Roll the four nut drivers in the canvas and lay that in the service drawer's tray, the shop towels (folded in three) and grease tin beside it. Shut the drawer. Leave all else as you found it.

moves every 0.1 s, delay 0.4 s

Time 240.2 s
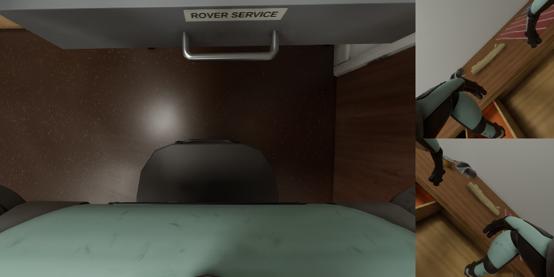C588 R522523337493600505500495600065t512500604i518578605m503578605e590505281 L479523337507600505500505400065t513500605i518422605m503422605e411504282 E500557

E500451
hold
hold
hold
hold
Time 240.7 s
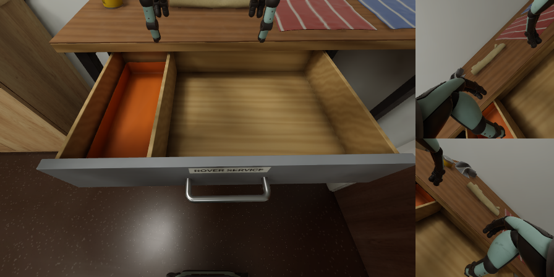C554 R522533325493600505500495600065t512500604i518578605m503578605e590515269 L479533325507600505500505400065t513500605i518422605m503422605e411514270 E500523

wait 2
B501500500
B508500500
B519499500
B530498501
B540497501
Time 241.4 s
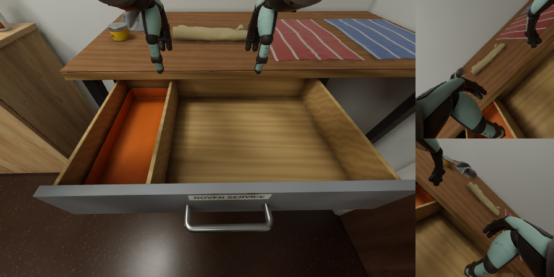C551 R522534324493600505500495600065t512500604i518578605m503578605e590516268 L479534324507600505500505400065t513500605i518422605m503422605e411515269 E500521

B546497500
B548497500
L500497497 B547497501
B544498501
B537498501
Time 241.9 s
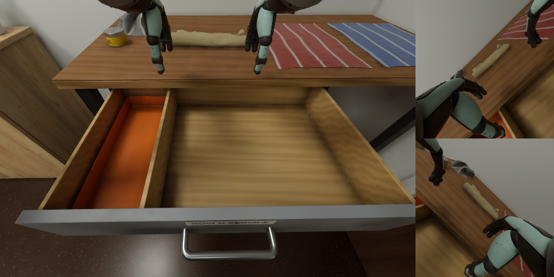C551 R522534324493600505500495600065t512500604i518578605m503578605e590516269 L479534325507600505500505400065t513500605i518422605m503422605e411515269 E500521

B528498500
B517499500
hold
hold
hold
